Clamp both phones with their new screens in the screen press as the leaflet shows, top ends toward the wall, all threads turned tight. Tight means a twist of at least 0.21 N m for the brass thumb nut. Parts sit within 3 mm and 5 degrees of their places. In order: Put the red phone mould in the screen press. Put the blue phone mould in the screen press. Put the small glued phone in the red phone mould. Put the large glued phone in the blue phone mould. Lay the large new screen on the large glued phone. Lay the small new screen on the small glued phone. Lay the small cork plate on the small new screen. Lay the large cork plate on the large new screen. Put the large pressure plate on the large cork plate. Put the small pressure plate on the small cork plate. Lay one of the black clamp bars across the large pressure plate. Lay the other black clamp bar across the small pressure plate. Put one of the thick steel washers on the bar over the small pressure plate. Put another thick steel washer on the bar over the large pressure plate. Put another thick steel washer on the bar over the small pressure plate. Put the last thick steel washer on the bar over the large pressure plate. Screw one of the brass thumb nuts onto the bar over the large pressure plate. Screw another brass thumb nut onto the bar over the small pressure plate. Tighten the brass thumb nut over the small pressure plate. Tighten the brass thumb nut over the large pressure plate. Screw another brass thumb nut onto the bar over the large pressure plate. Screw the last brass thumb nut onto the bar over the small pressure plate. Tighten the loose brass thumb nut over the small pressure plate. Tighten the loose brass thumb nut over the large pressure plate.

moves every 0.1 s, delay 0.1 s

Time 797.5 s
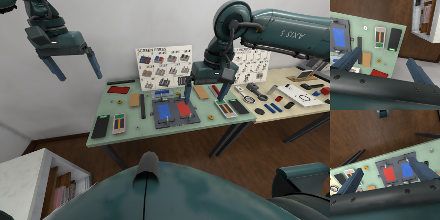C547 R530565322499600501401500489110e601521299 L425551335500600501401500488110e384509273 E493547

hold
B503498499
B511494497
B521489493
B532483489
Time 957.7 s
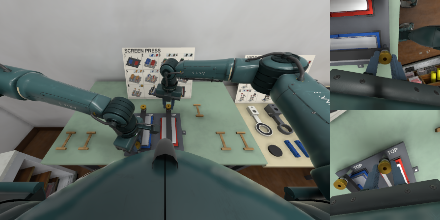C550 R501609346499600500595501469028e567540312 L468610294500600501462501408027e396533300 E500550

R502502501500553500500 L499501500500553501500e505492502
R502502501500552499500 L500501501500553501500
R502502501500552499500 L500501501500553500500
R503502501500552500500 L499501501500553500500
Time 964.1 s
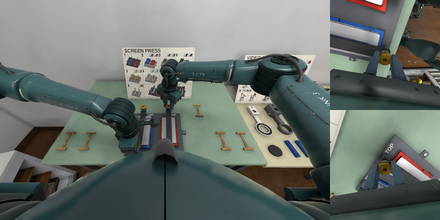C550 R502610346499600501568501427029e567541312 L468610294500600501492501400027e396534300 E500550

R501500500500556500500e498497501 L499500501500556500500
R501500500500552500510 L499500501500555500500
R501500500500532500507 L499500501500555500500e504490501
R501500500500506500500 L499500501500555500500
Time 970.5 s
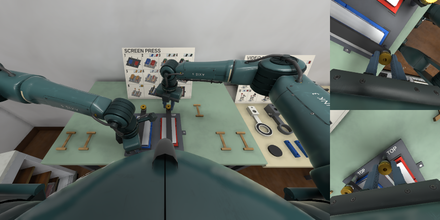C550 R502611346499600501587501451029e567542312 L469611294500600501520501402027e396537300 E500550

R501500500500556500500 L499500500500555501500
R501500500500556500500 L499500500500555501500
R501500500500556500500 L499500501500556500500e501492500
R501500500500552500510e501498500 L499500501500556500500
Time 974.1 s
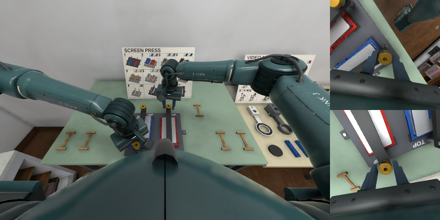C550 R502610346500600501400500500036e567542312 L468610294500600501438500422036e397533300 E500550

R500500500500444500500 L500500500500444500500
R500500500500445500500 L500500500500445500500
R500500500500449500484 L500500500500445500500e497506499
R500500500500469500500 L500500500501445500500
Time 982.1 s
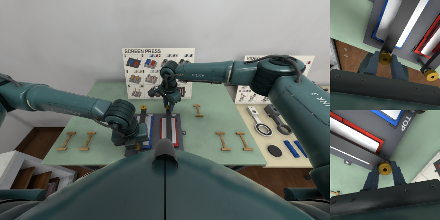C550 R502612346500600501443499582029e567542312 L468612294500600501600500509027e394544299 E500550

R502500501500553500500 L500500500500552500500
R502500501500533500500 L500500500500532500500
R502500501500513500500 L500500500500512500500
hold
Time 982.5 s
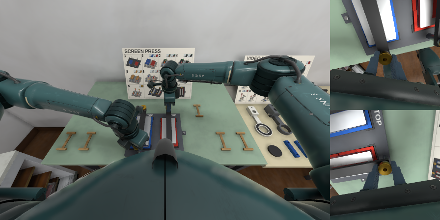C550 R502612346499600501499499600029e567542312 L468612294500600501587500451027e395542299 E500550

hold
R502500500500524500500 L500500500500522500500e501494501
R502500500500547500500 L500500500500545500500
R502500500500556500500 L500500500500555500500
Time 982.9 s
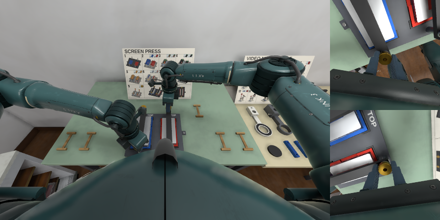C550 R502612346499600501522499598029e567543312 L468612294500600501574500433027e395541299 E500550

R502500500499557500500 L500500500500555500500e502491502
R502500500499557500500 L500500500500555500500
R502500500499558500500 L500500500500555500500
R502500500500557500500 L500500500500555500500e504490502
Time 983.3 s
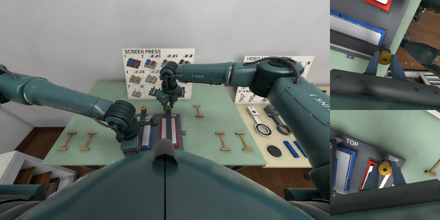C550 R502612346499600501587500550029e567543312 L468613294500600501501501400027e396538300 E500550

R502500500500557500500 L500500500500555500500
R502500500499556500500 L500500500500555500500
R501500500499556500500 L500500500500555500500
R501500500500557500500 L500500500500555500500
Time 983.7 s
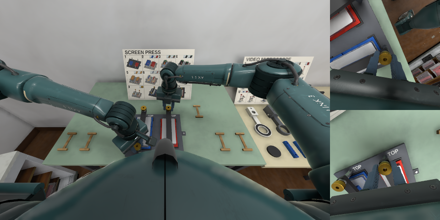C550 R502613346500600501592501461029e567544312 L468613294500600501421501439027e397535301 E500550

R501500500500557500500 L500500500500555500500
R501500500500557500500e501497500 L500500500500555500500e504490501
R501500500500556500500 L500500500500555500500
R501500500500555500500 L500500500500555500500
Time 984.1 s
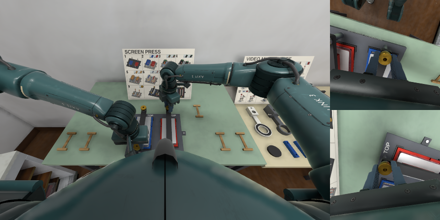C550 R502612346500600501532501405029e567543312 L468612294500600501401500516027e399530301 E500550

R501500500500551500510 L500500500500555500500e502492501
R500500500500532500507 L500500501500555500500
R500500500500506500500 L500500501500555500500
R500500500500499500500 L500500500500496500500
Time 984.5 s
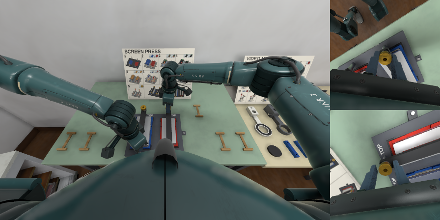C550 R502612346500600501485501401036e567543312 L468612294500600501435500576028e400528302 E500550

hold
L500500500500488500500
L500500500
hold
R500500500500499500500 L500500500500500500513
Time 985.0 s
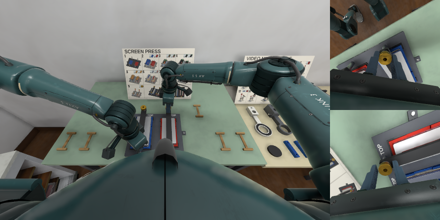C550 R502612346500600501486501401036e567543312 L468612294500600501425500566028e399529301 E500550

R500500500500483500500
R500500500500462500500
R500500500500451500500
R500500500500448500500
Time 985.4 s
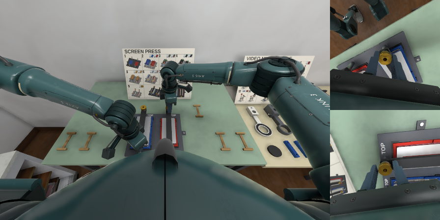C550 R502612346500600501532501405036e567543312 L468612294500600501425500567030e399529301 E500550

R500500500500447500500
R500500500500448500500
R500500500500448500500
R500500500500447500500
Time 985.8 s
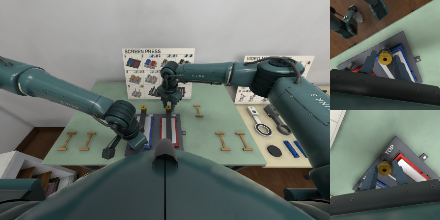C550 R502612346500600501584501446036e567543312 L468612294500600501425500566041e399529301 E500550

R500500500500448500500
R500500500500449500484
R500500500500467500500
hold
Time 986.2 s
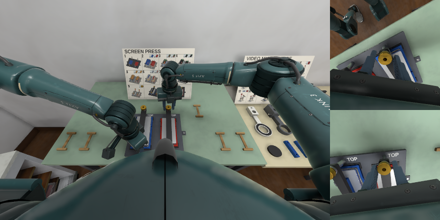C550 R502612346499600501598500518031e567543312 L468612294500600501425500566041e399529301 E500550

hold
L500500500
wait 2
R502500500500522500500
R502500500500544500500
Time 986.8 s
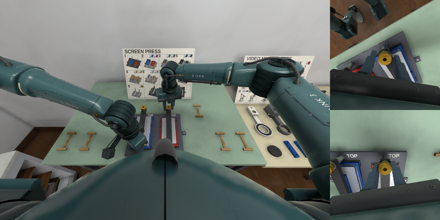C550 R502612346500600501598500521029e567543312 L468612294500600501425500566041e399529301 E500550

R502500501500553499500e500497500
R502501501500553499500 Le501498500
R502501501500555500500
R500500500500482500500
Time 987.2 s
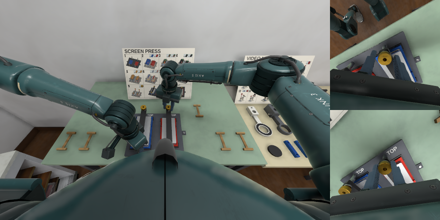C550 R502612346500600501589500455029e567542312 L468612294500600501425500566041e399528301 E500550

hold
hold
R500500499
hold
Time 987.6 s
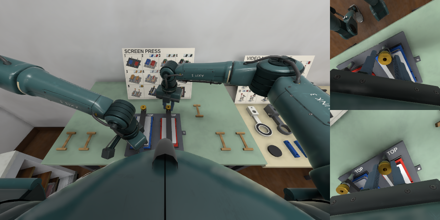C550 R502612346500600501595500470027e567542312 L468612294500600501425500566041e399528301 E500550

R500500499500501500513
hold
hold
hold
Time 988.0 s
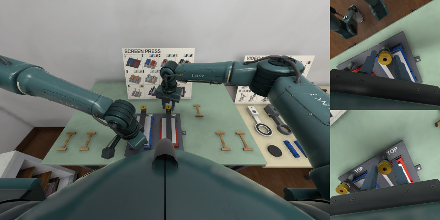C550 R502612346500600500595500469040e567542312 L468612294500600501425500566041e399528301 E500550

R500495501 L500497500
R501486501 L500490500
R506475500 L497479500
R515464499 L491468500
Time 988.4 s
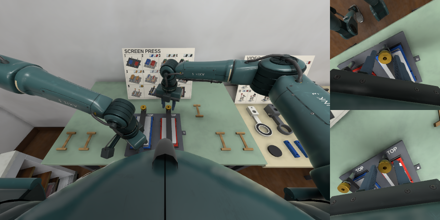C550 R502609346500600501595500469040e567541312 L468610294500600501425500566041e399527301 E500550

R528464498 L481466500
R541475497 L469472500
R550487497 L460482500
R554496497 L455492499500499500500
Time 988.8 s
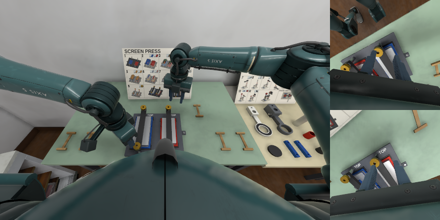C550 R513596345500600501595501469040e579534309 L460597294500600501425500566041e388520291 E500550

R554501497 L453499499
R553503497 L454502499
R547503498 L461503500
R535503498 L471503500
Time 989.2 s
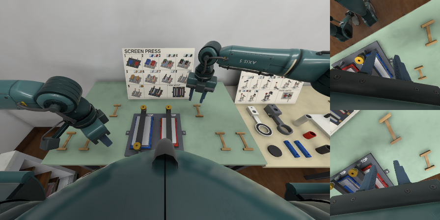C550 R537595344499600501595501469040e597534299 L440595293501600501425500566041e370526269 E500550

R522502499 L482502500
R510501500 L492501500
R502500500
hold
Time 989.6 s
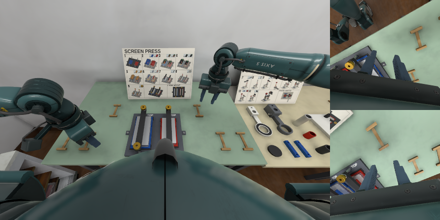C550 R547596343500600501595501469040e604535294 L432596293500600501425500566041e365531258 E500550

hold
L500500500
hold
hold
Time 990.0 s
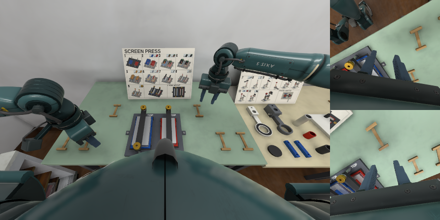C550 R547596343500600501595500469040e604535294 L432596293500600501425499566041e365531259 E500550

hold
hold
hold
hold
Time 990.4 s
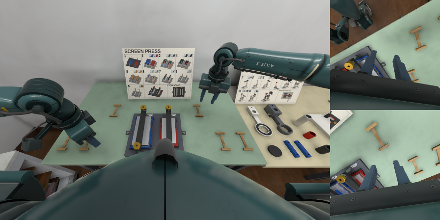C550 R547596343500600501595500469040e604535294 L432596293500600501425499566041e365531259 E500550

done
